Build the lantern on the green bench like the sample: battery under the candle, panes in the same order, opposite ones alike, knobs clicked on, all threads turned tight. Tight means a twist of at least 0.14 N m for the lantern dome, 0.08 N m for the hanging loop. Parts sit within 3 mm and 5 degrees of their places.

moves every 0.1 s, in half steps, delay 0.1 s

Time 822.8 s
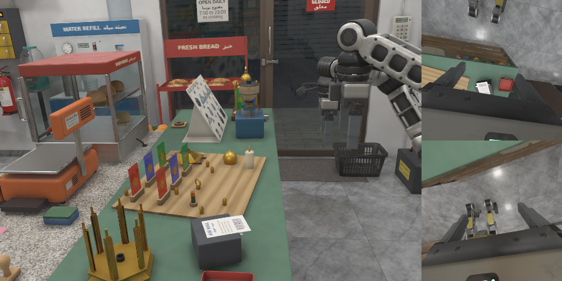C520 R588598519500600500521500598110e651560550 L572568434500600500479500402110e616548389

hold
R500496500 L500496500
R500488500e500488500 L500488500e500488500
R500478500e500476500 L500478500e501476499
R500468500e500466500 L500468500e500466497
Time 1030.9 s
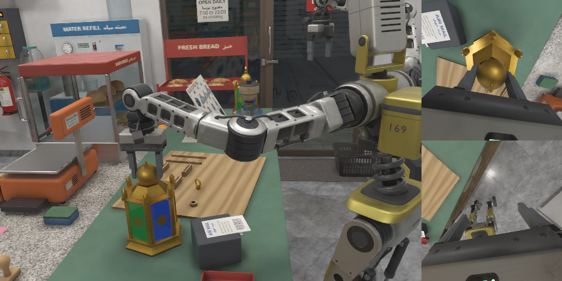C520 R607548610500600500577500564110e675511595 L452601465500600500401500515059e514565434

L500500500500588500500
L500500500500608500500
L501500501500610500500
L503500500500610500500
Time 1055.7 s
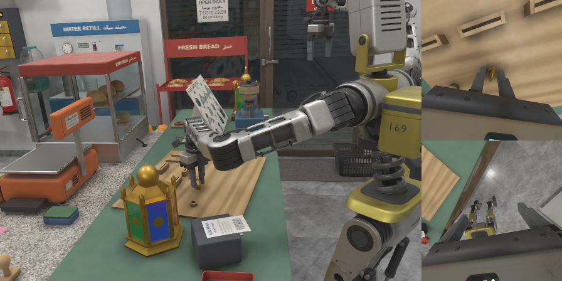C520 R607548610500600500577500564110e675511596 L481643532500600500573500568011e505585464

hold
hold
hold
L497482497500496500500
L488464490500488500500
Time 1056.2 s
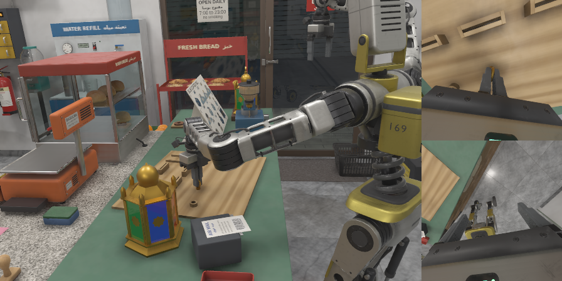C520 R607548610500600500577500564110e675511596 L481643532500600500573500568005e505585464

L457462468500464500500
L429468446500438500500
L418466434500428500500
L419456436500430500500
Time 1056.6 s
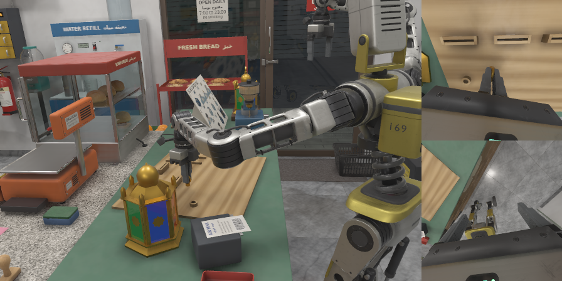C520 R607548610500600500577500564110e675511596 L470635523500600500547500588005e505581461

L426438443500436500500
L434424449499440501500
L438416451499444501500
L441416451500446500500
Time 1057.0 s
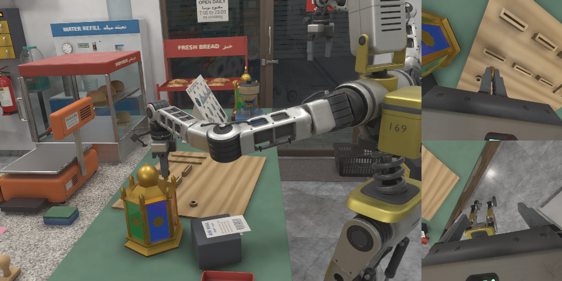C520 R607548610500600500577500564110e675511596 L455620511500600500500500600005e504576459

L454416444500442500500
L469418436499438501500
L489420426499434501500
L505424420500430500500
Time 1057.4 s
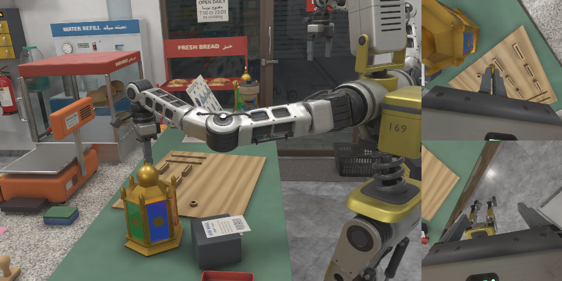C520 R607548610500600500577500564110e675511596 L446602498500600500456499590001e503569460

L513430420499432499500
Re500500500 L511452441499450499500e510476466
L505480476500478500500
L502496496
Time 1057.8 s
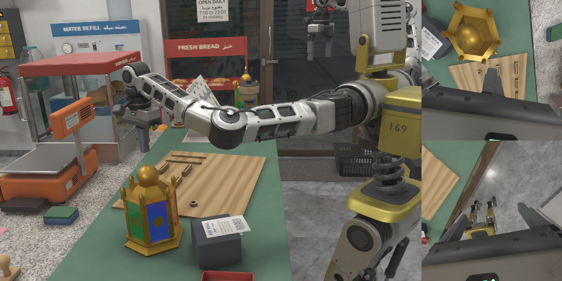C520 R607548610500600500577500564110e675511596 L448589483500600500423500564000e505564452

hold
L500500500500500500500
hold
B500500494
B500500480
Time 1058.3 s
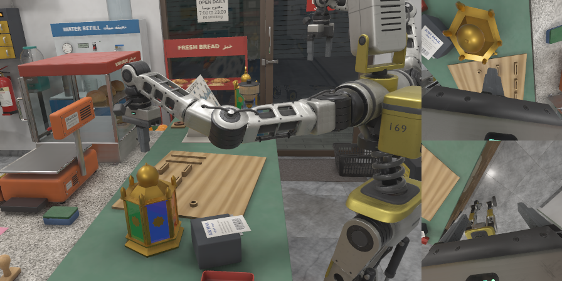C520 R607548610500600500577500564110e675511596 L448589484500600500423499563000e506564451

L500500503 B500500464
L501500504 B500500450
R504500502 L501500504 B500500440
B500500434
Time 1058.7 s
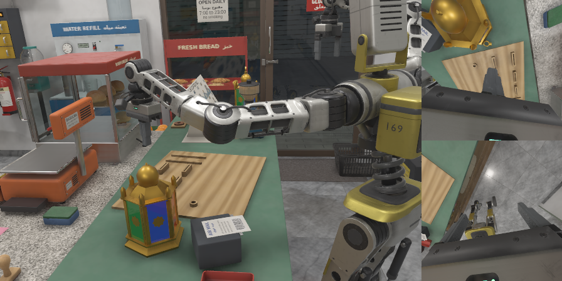C520 R615548611500600500582500558110e684511590 L447589497500600501428499569000e501564463

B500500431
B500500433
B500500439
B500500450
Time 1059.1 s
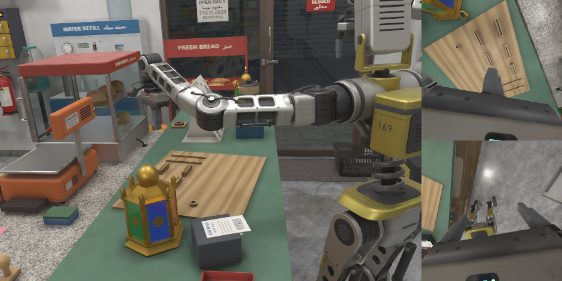C520 R641548611499600500592501538110e702511577 L451590538500600500445500584000e496564490

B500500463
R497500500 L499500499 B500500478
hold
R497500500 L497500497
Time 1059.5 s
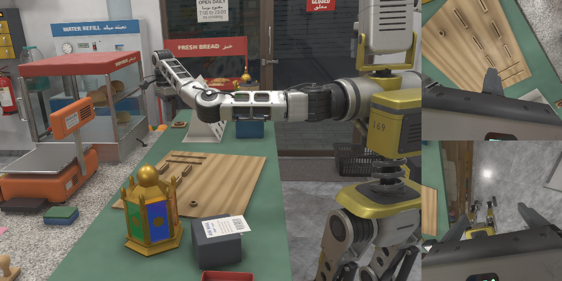C520 R654548609499600500596501527110e710511567 L457589559500600500456500590000e496564505

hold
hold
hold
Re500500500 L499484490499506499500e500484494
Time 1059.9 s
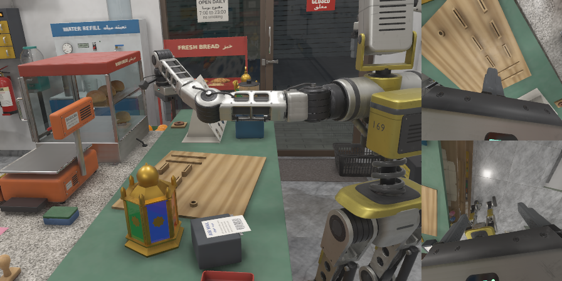C520 R653548609500600500596500527110e710511568 L457589558500600500456500590000e496564505

L494472473497514497527e501468486
L487484441495530494500e500472465
L481508414493544490500e501484445
L479534406495548488500e500502438
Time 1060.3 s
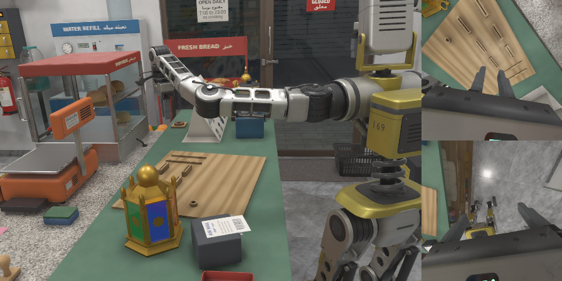C520 R653548609500600500596500527110e710511568 L456586552502600498467503594027e496559501

L479554408495548488500
L480562410495548488500
L480560413496548487500
L480558413496546487500
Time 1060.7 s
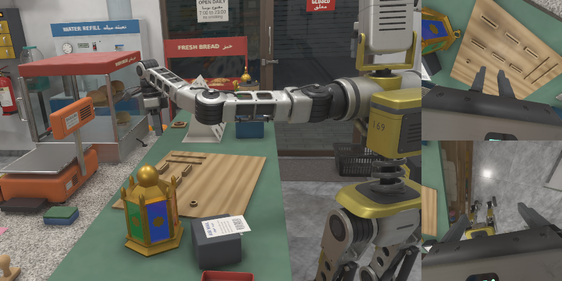C520 R653548609500600500596500527110e710510568 L451596532509599492503508600027e496561488

L480558410496546487500
L480560410498546486500
L481562414499546484500
L482566421499542484500
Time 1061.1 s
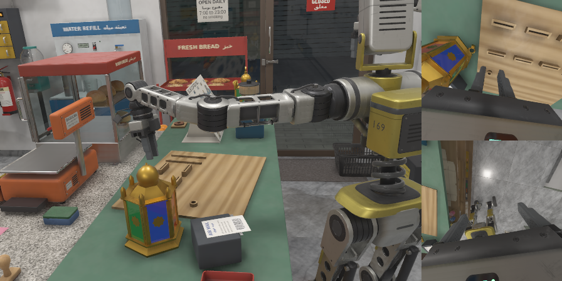C520 R653548609500600500596500527110e710510568 L447609512516598486538508592027e498564480

L483572428501538486500
L486574440500532489500
L488572451500524492500
L493556471500516494500
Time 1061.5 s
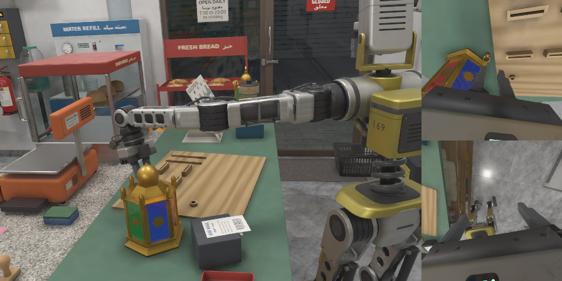C520 R653548609500600500596500527110e710510568 L443625497522596480563502578027e498565480

L496540490
L499528499
L500522500
L500512500
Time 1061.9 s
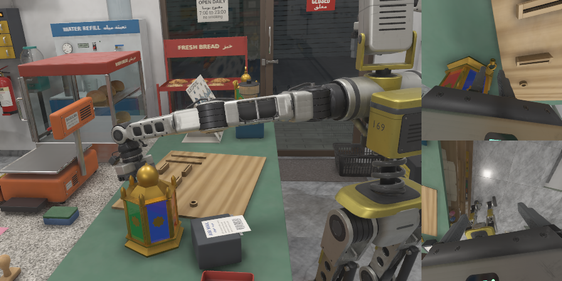C520 R653548609500600500596500527110e710510568 L442635493523595479568500573027e497566483

hold
L500500500
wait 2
L501510499500498500500
L503522497500494500500
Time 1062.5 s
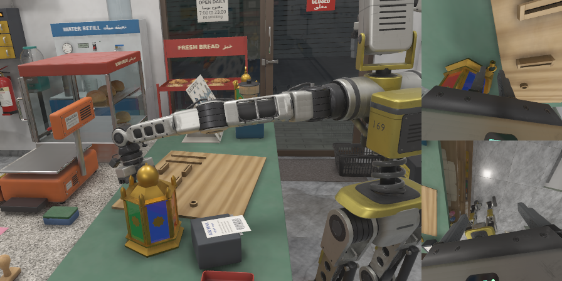C520 R653548609500600500596500527110e710510568 L442636493523595479568500573027e497567484

L502530496500492500500
L500532494500492500500
L502526496500494500500
L502518496
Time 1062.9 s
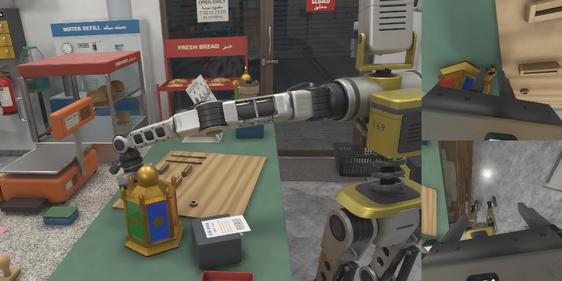C520 R653548609500600500596500527110e710510568 L443642492524595480564500577027e497568486

L502514496
L500510494
hold
hold
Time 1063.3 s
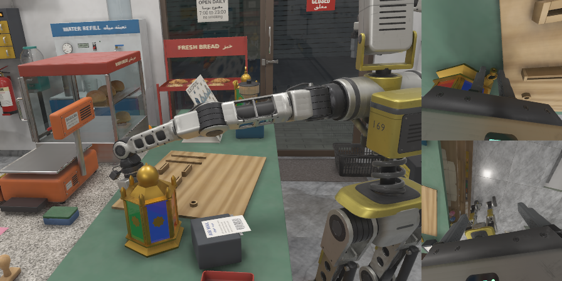C520 R653548609500600500596500527110e710510568 L443645491524595480563500578027e497569487

hold
L500502500
L501506499
L501508499
L501508499
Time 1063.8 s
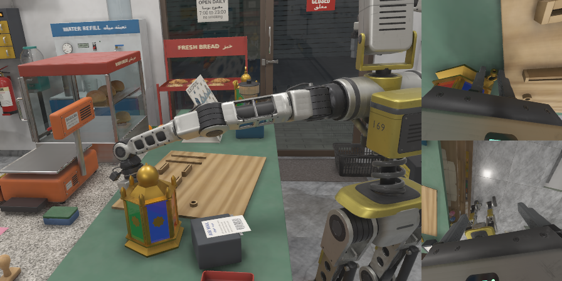C520 R653548609500600500596500527110e710510568 L443646490524595480563500577027e497570487

L503508500
L503508497
L501506499
hold
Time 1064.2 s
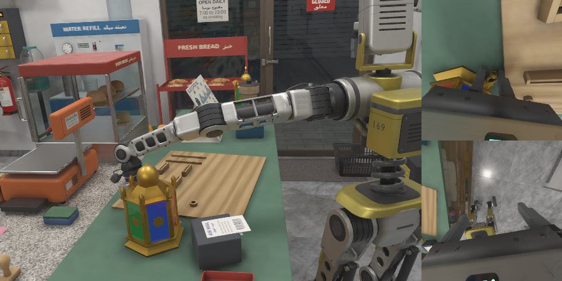C520 R653548609500600500596500527110e710510568 L444648490524595480563500578027e497570487

L500502500
hold
hold
hold
L500500500500500500473
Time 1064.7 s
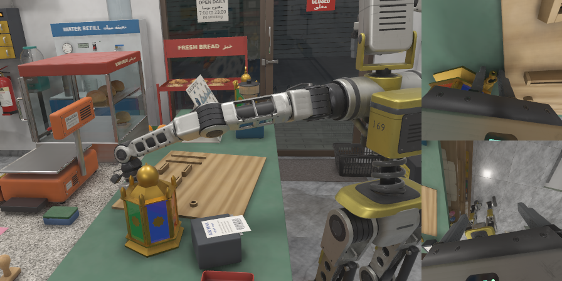C520 R653548609500600500596500527110e710510568 L444648490524595480563500578027e497570487

hold
hold
hold
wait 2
L497490500
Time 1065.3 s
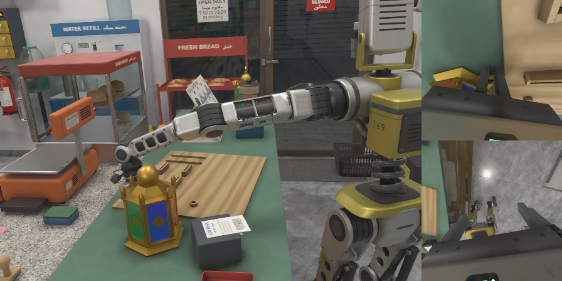C520 R653548609500600500596500527110e710510568 L444648490524595480563500578015e497570487

L494478503
L493468507
L493460510
L490452512
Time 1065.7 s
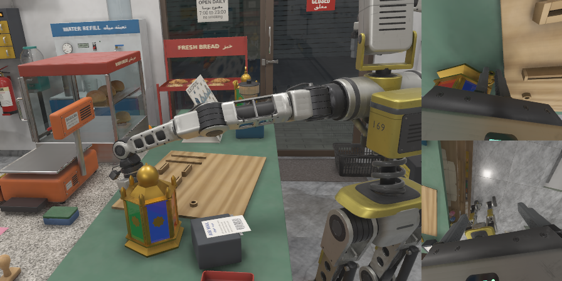C520 R653548609500600500596500527110e710510568 L443644491524595480563500578015e497569487

L495450518500504500500
L517464530503512500500
L536480540503520500500
L553490549503528503500
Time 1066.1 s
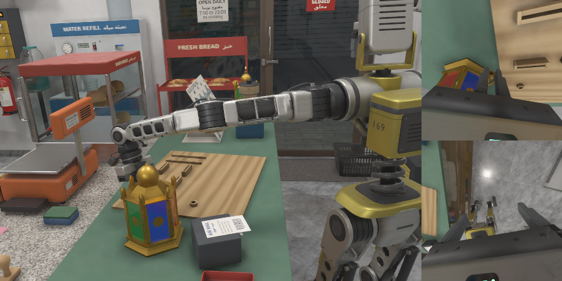C520 R653548609500600500596500527110e710510568 L443635495523595480566500575015e497566483

L564496558503532503500
L571498563503536500500
L572498564503536500500
L575500564501536499500
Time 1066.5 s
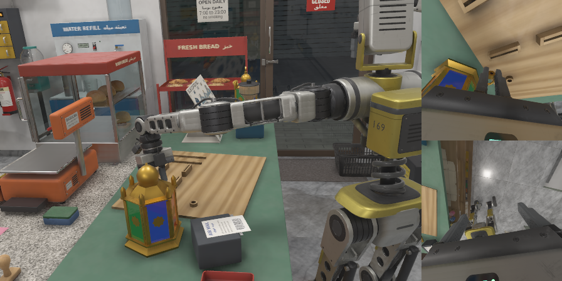C520 R653548609500600500596500527110e710510568 L456633507515596477582500557015e500564473

L574500563501536499500
L572500564500536500500
L572498564500536500500
L572498564499536499500
